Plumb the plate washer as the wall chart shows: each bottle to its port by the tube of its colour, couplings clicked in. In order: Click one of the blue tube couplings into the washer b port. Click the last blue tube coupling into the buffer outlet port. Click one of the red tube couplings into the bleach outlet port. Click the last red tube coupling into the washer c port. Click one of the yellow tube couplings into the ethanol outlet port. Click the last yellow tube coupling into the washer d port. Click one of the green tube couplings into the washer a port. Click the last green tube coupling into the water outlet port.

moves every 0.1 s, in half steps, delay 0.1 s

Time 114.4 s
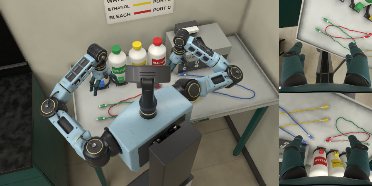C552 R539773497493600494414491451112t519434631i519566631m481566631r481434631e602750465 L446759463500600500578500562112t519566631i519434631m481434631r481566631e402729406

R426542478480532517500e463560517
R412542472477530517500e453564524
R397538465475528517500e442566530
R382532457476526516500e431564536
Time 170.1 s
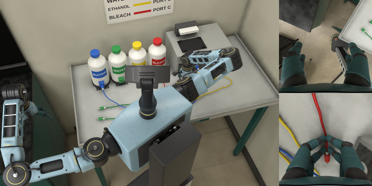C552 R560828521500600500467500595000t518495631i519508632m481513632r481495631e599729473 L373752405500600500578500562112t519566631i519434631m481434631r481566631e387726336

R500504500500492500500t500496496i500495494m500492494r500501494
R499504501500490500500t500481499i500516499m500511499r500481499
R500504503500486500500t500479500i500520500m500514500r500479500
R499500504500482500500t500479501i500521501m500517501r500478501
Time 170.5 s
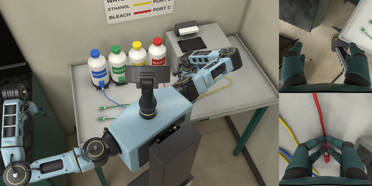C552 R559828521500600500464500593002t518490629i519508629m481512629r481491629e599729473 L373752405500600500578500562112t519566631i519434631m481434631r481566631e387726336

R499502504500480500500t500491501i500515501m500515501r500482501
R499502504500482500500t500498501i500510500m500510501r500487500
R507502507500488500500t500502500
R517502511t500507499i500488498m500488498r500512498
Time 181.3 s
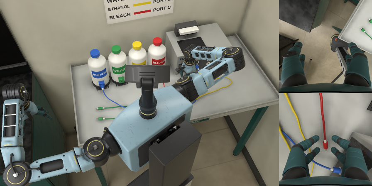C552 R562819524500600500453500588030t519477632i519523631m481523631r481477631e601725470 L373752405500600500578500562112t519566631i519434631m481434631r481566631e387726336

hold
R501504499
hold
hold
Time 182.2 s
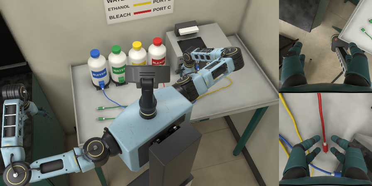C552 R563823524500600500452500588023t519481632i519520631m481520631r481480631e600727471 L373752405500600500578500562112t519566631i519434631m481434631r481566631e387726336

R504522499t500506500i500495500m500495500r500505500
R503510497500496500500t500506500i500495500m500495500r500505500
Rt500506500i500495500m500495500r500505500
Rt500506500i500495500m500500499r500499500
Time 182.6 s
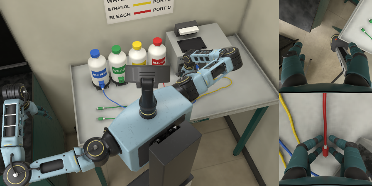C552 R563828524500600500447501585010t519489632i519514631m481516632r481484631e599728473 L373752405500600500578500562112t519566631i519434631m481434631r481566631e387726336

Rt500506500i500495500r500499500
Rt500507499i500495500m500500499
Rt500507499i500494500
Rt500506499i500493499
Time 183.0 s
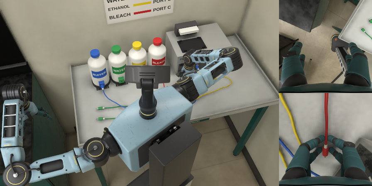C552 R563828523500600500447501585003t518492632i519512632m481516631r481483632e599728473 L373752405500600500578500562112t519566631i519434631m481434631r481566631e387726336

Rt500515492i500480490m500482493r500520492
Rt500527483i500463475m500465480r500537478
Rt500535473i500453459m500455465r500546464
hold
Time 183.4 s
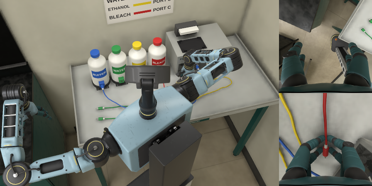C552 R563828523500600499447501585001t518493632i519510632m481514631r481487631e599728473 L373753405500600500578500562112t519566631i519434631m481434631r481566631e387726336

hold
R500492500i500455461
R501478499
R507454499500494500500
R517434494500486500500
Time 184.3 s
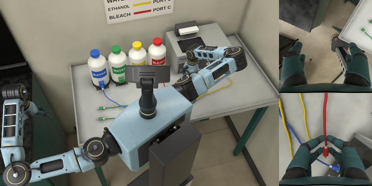C552 R567815522500600500437500577001t518493632i519510632m481514630r481488631e603722466 L373752405500600500578500562112t519566631i519434631m481434631r481566631e387726336

R593438494501420499500e521472439
R598464501503414500500
R599498511503412500500
R596526522503414500500
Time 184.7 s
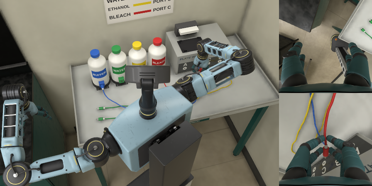C552 R583804521500600502408499539001t519493632i519510631m481514630r481488631e607716455 L373752405500600500578500562112t519566631i519434631m481434631r481566631e387726336

R591546536503418497500
R584556546503424497500
R571556553503438497500
R557552553504452499500
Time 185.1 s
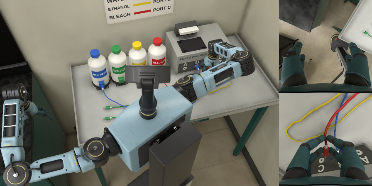C552 R596810527499600503400499499001t519493632i519510631m481514631r481488631e606719458 L373752405500600500578500562112t519566631i519434631m481434631r481566631e387726336

R538540544504470499500
R524530530503482497500
R513516515
R507508507
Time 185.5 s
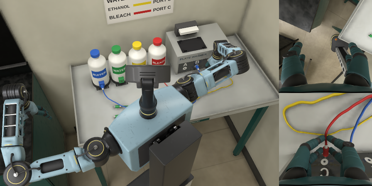C552 R604817534498600503403499478001t519493632i519510631m481514631r481488631e604725465 L373752405500600500578500562112t519566631i519434631m481434631r481566631e387726336

hold
hold
hold
hold
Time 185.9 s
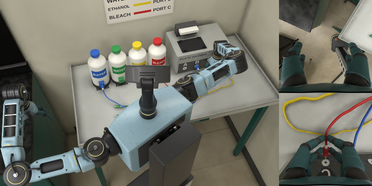C552 R605818536499600504403500476001t519493632i519510632m481514631r481488631e603726466 L373752405500600500578500562112t519566631i519434631m481434631r481566631e387726336

R500500506501498501500
R499498513506494503500
R497498520
R496498521
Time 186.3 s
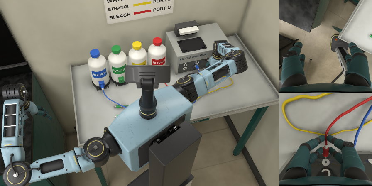C552 R605818537499600505403500475001t519493632i519510632m481514631r481488631e603727467 L373752405500600500578500562112t519566631i519434631m481434631r481566631e387726336

R494498520
R494500520
R496498518
R496498518
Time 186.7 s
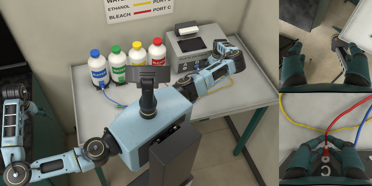C552 R604818541498600506403500474001t519493632i519510632m481514631r481488631e601729470 L373752405500600500578500562112t519566631i519434631m481434631r481566631e387726336

R496498518
R496498518
R496498521
R496500521
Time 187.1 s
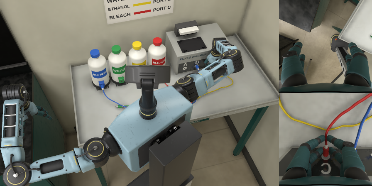C552 R603818543498600506404499474001t519493632i519510631m481514631r481488631e600730472 L373752405500600500578500562112t519566631i519434631m481434631r481566631e387726336

R496500521
R494500520
R497500517
hold
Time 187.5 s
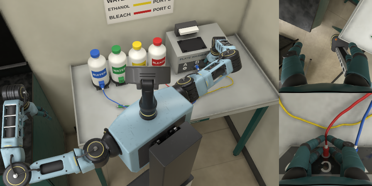C552 R603818545498600505404500474001t519493632i519510632m481514631r481488631e599731473 L373752405500600500578500562112t519566631i519434631m481434631r481566631e387726336

hold
hold
hold
R500500503
R501500493
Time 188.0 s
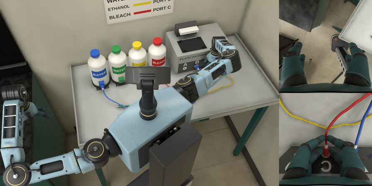C552 R603818545498600505404500474001t519493632i519510632m481514631r481488631e599731473 L373752404500600500578500562112t519566631i519434631m481434631r481566631e387726336

R503500491
R501500493
hold
R500500494
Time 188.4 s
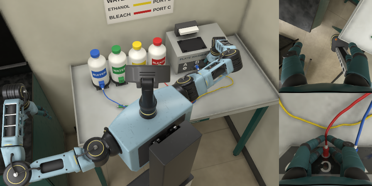C552 R603818545498600506404500474001t519493632i519510631m481514631r481488631e600730472 L373752406500600500578500562112t519566631i519434631m481434631r481566631e387726336

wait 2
R500500497t500531478i500459466m500459470r500540470
Rt500514490i500477485m500476487r500523487
R501500499t500492497i500503497m500500498r500499498
R501498496t500484500i500514500m500509501r500489501
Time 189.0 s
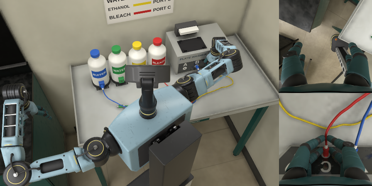C552 R603818544498600506403500474002t519492631i519510631m481515631r481487631e600730472 L373752405500600500578500562112t519566631i519434631m481434631r481566631e387726336

R503490489t500483501i500516501m500510501r500488501
R504478479t500488501i500516501m500510501r500488501
R503462460500494500500t500496500i500506500m500505500r500495500
R500448441500486500500i500501500m500501500r500499500
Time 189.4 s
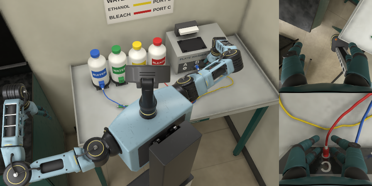C552 R603817543498600506403500474031t519476631i519523631m481523631r481477631e601729471 L373752405500600500578500562112t519566631i519434631m481434631r481566631e387726336

R488440424499470499500t500501500i500498500r500502500
R474438412497456500500
R453446408496436499500m500499500e526462422
R436458408494422500500i500499500
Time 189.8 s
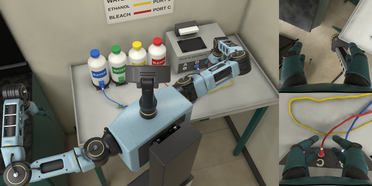C552 R602809533498600506408501461032t519476631i519524631m481524631r481476631e606722460 L374752405500600500578500562112t519566631i519434631m481434631r481566631e387726336

R419474414496412499500
R410488423496406499500
R403496436496404499500
R404502450494404497500
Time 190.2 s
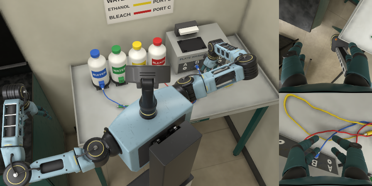C552 R590803519498600503434501424031t519476631i519524631m481524631r481477631e609717450 L373752405500600500578500562112t519566631i519434631m481434631r481566631e387726336

R411504465497408497500
R421508478497416497500
R439508488499432499500
R455510492499448499500
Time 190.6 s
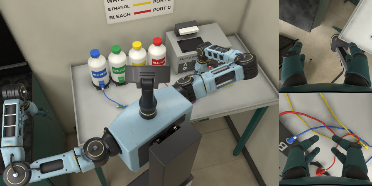C552 R575804513499600500481500402031t519476631i519524631m481524631r481477631e608716451 L373752405500600500578500562112t519566631i519434631m481434631r481566631e387726336

R473508496500466500500
hold
R496502499500492500500
hold
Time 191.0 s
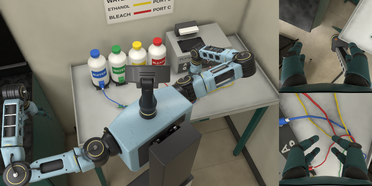C552 R569805512500600500505500400031t519476631i519524631m481524631r481477631e607718454 L373752405500600500578500562112t519566631i519434631m481434631r481566631e387726336

R501500499
hold
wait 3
R499500499
R497500497 B499499500
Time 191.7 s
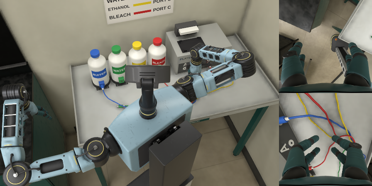C552 R569806512500600499506499400031t519476631i519524631m481524631r481477631e607718454 L373752405500600500578500562112t519566631i519434631m481434631r481566631e387726336

R494500497 B499498500
R493498496 B498496500
R490498496 B498495500
R489500497 B497495500
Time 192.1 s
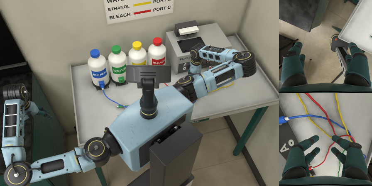C552 R569806512500600499506499400031t519476631i519524631m481524631r481477631e609718455 L375753405500600500578500562112t519566631i519434631m481434631r481566631e388726336

R486500497 B496494500
R482500496 B496493500
R479498493 B496492500
R476500496 B495492500
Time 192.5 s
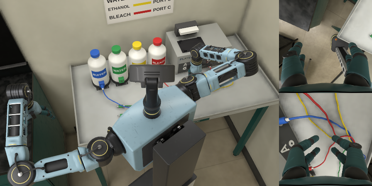C552 R570806512500600500506499400031t519476631i519524631m481524631r481477631e611718456 L378752406500600500578500562112t519566631i519434631m481434631r481566631e391726336

R473500496 B494491500
R472498495 B494490500
R470498493 B494489500
R469500492 B494488500
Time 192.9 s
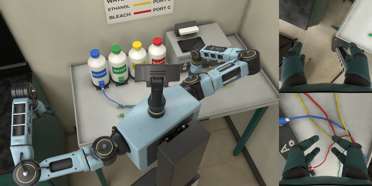C552 R570806512500600500506500400031t519476631i519524631m481524631r481477631e616719459 L383752407500600500578500562112t519566631i519434631m481434631r481566631e396726337

R467500493 B493488500
R465500493 B493487500
R463498492 B492487500
R462498493 B492486500
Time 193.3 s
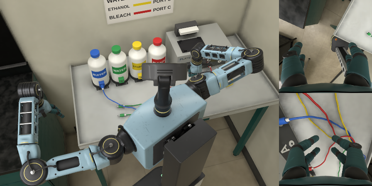C552 R570806512500600499506499400031t519476631i519524631m481524631r481477631e621721463 L389752408500600500578500562112t519566631i519434631m481434631r481566631e402726338

R460500492 B492486500
R459500493 B492485500
R459500493 B492485500
R458500492 B491485500
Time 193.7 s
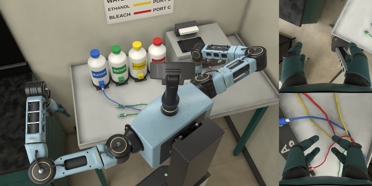C552 R570806512500600499506499400031t519476631i519524631m481524631r481477631e626723468 L396752409500600500578500562112t519566631i519434631m481434631r481566631e409726339

R458498492 B491485500
R456498490 B491485500
R455498492 B491485500
R455500492 B491485500
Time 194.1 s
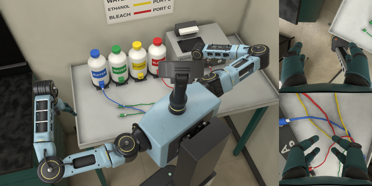C552 R570806512500600499506499400031t519476631i519524631m481524631r481477631e630725472 L402752409500600500578500562112t519566631i519434631m481434631r481566631e415726340

R456500493 B491484500
R458498492 B492484500
R458498492 B492485500
R458500492 B492486500
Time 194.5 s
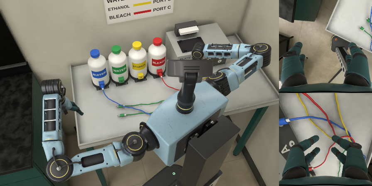C552 R571806512500600499506499400031t519476631i519524631m481524631r481477631e636729479 L411752411500600500578500562112t519566631i519434631m481434631r481566631e424726341

R458500492 B491486500
R459498490 B491486500
R460498492 B492486500
R462498493 B493486500
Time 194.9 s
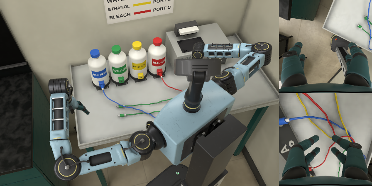C552 R570806512500600500506500400031t519476631i519524631m481524631r481477631e639732484 L417752412500600500578500562112t519566631i519434631m481434631r481566631e431726342

R463500495 B493487500
R465500496 B493488500
R466498492 B493488499
R469498492 B494489500
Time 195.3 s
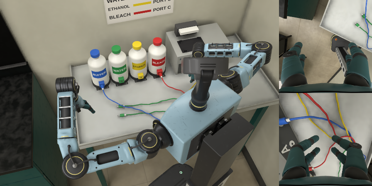C552 R570806512500600499506499400031t519476631i519524631m481524631r481477631e641735489 L423753413500600500578500562112t519566631i519434631m481434631r481566631e437726343

R470498493 B494490500
R472500495 B494491500
R475500494 B495491500
R477500494 B496492500
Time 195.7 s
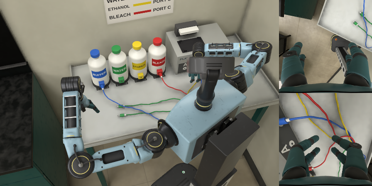C552 R570806512500600499506499400031t519476631i519524631m481524631r481477631e643738493 L428752413500600500578500562112t519566631i519434631m481434631r481566631e441726344

R482500496 B496493500
R482500496 B496494500
R486498494 B497495500
R487498496 B498495500
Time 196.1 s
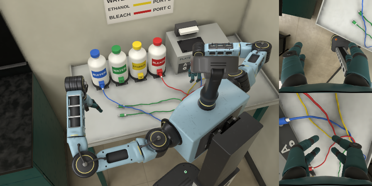C552 R570806512500600499506499400031t519476631i519524631m481524631r481477631e643739494 L431752414500600500578500562112t519566631i519434631m481434631r481566631e444726344

R490498496 B498496500
R493500499
B499499500
R497498497
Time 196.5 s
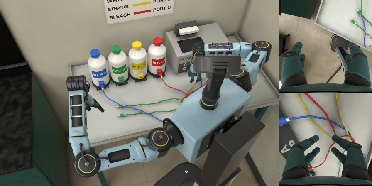C552 R570806512500600499506499400031t519476631i519524631m481524631r481477631e644740496 L432752414500600500578500562112t519566631i519434631m481434631r481566631e446726345

hold
hold
hold
R501504499500486500500
R501508499501470501500
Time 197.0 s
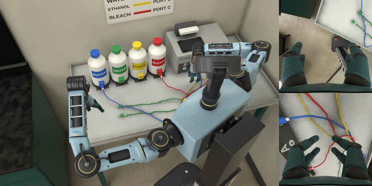C552 R569806512500600499506499400031t519476631i519524631m481524631r481477631e643740496 L432752414500600500578500562112t519566631i519434631m481434631r481566631e446726345

R501516499501448501500
R501524499501432501500
R501536499500420500500
R500544500500416500500
